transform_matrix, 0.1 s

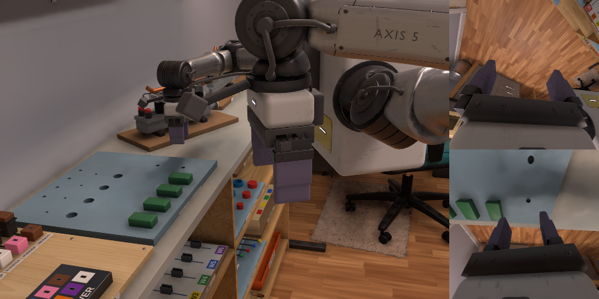R 362 -331 1018, 2 5 -100, -25 -97 -5, 53. L 284 440 1239, 0 0 -100, 0 -100 0, 94. Base. Camera 417 944 1476, -13 -92 -37, -99 16 -5
right matrix: 0.967 -0.255 0.015 0.362 -0.255 -0.966 0.050 -0.331 0.002 -0.053 -0.999 1.018; gripper: 0.053
left matrix: 1.000 0.000 0.000 0.284 0.000 -1.000 0.000 0.440 0.000 0.000 -1.000 1.239; gripper: 0.094
base: 0.000 0.000 0.000

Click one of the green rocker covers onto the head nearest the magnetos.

right matrix: 0.939 -0.343 0.010 0.368 -0.343 -0.939 0.032 -0.286 -0.002 -0.033 -0.999 1.001
left matrix: 1.000 0.000 0.000 0.283 0.000 -1.000 0.000 0.440 0.000 0.000 -1.000 1.239
